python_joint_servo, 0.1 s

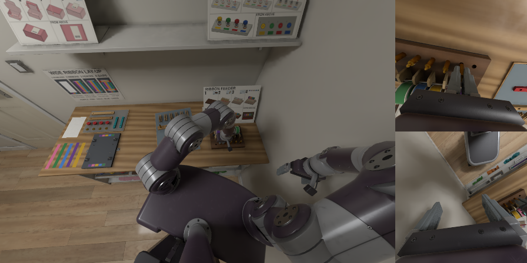R joints 31 -13 47 115 0 32 -31, 276 -320 307, 0 0 -100, 0 100 0, 94. L joints -27 53 41 66 -30 16 80, 460 16 64, 16 7 -98, -42 91 0, 10. Torso joints 853. Base. Head 21 59. Camera 5 23 913, 48 19 -86, 36 -93 0
right.servo_j([0.543, -0.234, 0.819, 2.004, -0.001, 0.553, -0.542])
right.gripper.move(0.094)
left.servo_j([-0.479, 0.927, 0.708, 1.151, -0.517, 0.283, 1.400])
left.gripper.move(0.010)
torso.move(0.853)
base.move(0.000, 0.000, 0.000)
head.move(0.367, 1.031)

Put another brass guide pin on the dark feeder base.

right.servo_j([0.542, -0.233, 0.819, 2.003, -0.001, 0.553, -0.541])
left.servo_j([-0.477, 0.962, 0.703, 1.123, -0.519, 0.281, 1.402])
left.gripper.move(0.000)
